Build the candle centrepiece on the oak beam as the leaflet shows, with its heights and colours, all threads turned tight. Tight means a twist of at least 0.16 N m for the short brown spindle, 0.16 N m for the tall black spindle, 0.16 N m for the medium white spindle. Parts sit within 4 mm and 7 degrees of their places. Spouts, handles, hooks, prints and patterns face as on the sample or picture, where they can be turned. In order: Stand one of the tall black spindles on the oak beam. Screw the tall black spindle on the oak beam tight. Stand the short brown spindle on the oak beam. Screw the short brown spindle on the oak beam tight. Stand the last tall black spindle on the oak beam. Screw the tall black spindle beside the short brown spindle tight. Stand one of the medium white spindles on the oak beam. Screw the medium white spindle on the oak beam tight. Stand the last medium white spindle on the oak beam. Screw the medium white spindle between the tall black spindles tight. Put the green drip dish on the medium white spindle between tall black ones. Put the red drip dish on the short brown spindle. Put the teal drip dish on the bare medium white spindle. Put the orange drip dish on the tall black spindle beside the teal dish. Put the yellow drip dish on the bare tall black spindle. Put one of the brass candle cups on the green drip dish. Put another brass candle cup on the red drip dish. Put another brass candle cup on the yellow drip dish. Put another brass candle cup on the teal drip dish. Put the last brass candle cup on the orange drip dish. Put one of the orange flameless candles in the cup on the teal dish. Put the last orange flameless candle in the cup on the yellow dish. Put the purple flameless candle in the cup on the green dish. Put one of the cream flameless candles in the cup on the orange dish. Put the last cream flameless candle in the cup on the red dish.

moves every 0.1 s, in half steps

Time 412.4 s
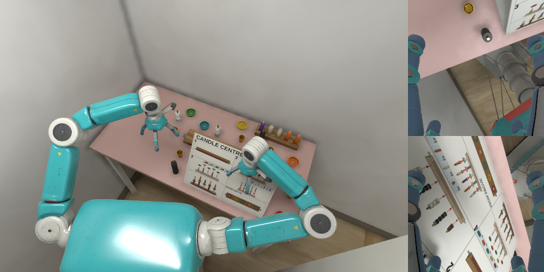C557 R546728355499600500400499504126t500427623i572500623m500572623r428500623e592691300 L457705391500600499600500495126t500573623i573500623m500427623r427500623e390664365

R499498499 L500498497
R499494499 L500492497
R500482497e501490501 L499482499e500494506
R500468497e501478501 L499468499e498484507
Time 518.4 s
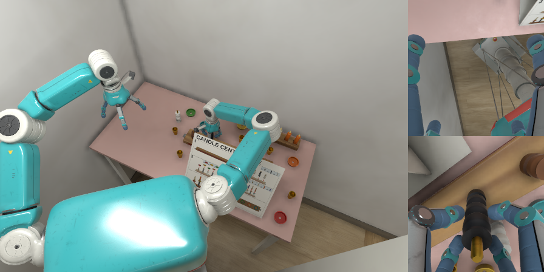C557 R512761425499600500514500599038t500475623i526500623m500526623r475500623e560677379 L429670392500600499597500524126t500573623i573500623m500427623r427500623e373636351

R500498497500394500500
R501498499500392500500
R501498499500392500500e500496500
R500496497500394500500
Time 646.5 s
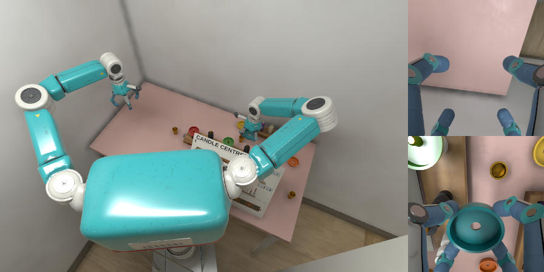C557 R562750418500600501594500534053t500467623i532500622m500533623r466500623e599653372 L413708438500600500547500411077t500545623i545500623m500455623r455500623e362651386

R562462419
R557462418
R553462418
R545468430m499476491
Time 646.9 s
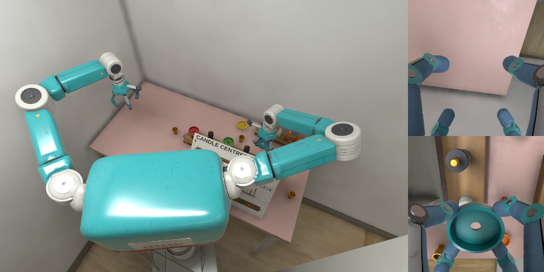C557 R574743402500600501594500534053t500467623i532500622m500533623r466500623e609653346 L414708438500600500547500411077t500545623i545500623m500455623r455500623e362651386

R536476444m499476491
R519486468m499476491
Rm499477491
Rm499477491
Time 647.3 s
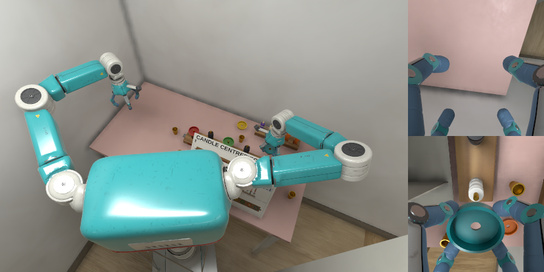C557 R580739393500600500594500534053t500467623i532500622m500533623r466500623e611655334 L414708437500600500547500411077t500545623i545500623m500455623r455500623e362651386

R502498499m498477491
Rm498477491
R501502497m498477492 L501496497
R500528500m498477492
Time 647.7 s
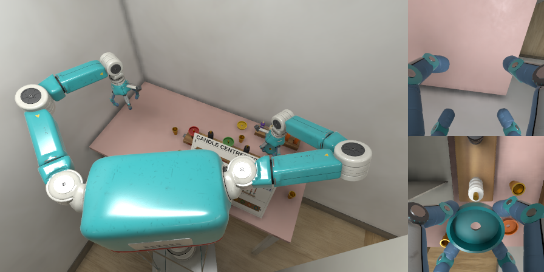C557 R580739393500600500594500533053t500467623i532500622m500533623r466500623e611655334 L414708438500600500547500411077t500545623i545500623m500455623r455500623e362651386

R499556503m498477491
R501568502m498477491
R500566500m498477491
R499546498m498477492
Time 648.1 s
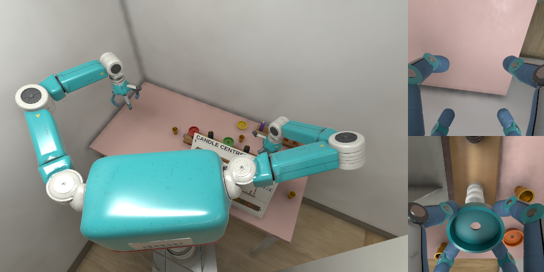C557 R580753393500600500594500534053t500467623i532500622m500533623r466500623e610655343 L414708438500600500547500411077t500545623i545500623m500455623r455500623e362651386

R499526498m498477492
R502514499m498477491
R500512500m498477491
R502516499m498477492
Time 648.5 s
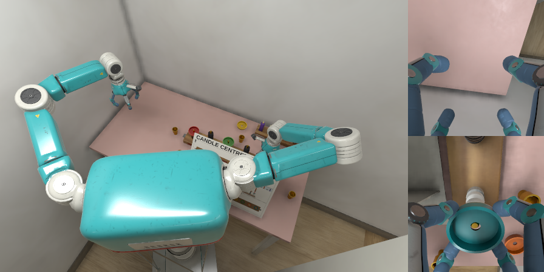C557 R580758393500600500594500534053t500467623i532500622m500533622r466500623e610656347 L413708437500600500547500411077t500545623i545500623m500455623r455500623e362651386

R503516501m498477492
R503514501m498477492
R503514501m498477492
R504508500m498477492
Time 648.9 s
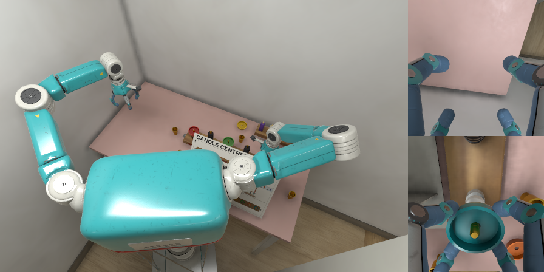C557 R580761393500600500594500534053t500467623i532500622m500533622r466500623e609657350 L413708438500600500547500411077t500545623i545500623m500455623r455500623e362651386

Rm498477492
Ri479500493m498477492
Rm498477492
R502498499500500500500m497477492
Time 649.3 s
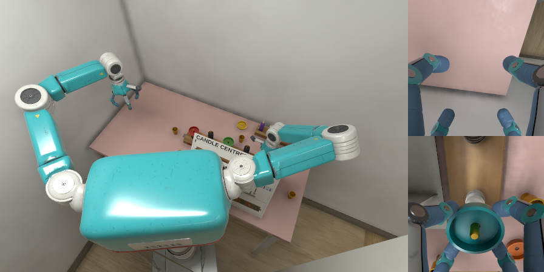C557 R580761393500600500594500534053t500467623i532500622m500533622r466500623e609657350 L413708438500600500547500411077t500545623i545500623m500455623r455500623e362651386

Rm497477492
Rm497477492
Rm497477492
R500498500m497477492
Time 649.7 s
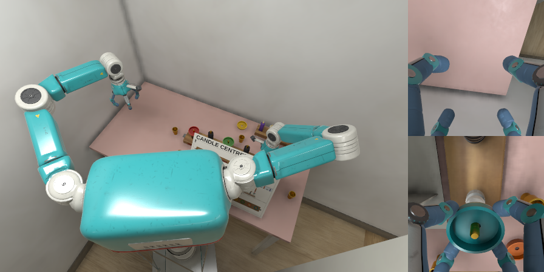C557 R580761393500600500594500534053t500467623i532500622m500533622r466500623e609657350 L413708438500600500547500411077t500545623i545500623m500455623r455500623e362651386

Rm497477492
Rm497477492
Rm497477492
Rm497477492
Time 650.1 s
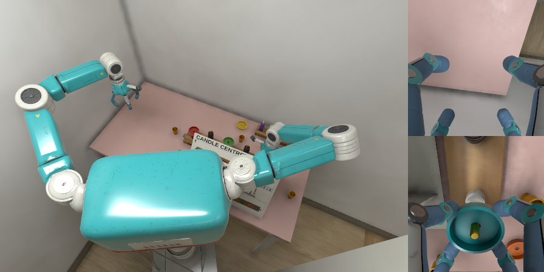C557 R580761393500600500594500534053t500467623i532500622m500533622r466500623e609657350 L414708438500600500547500411077t500545623i545500623m500455623r455500623e362651386

Rm497477492
Rm497477492
Rm497477492
Rm497477492
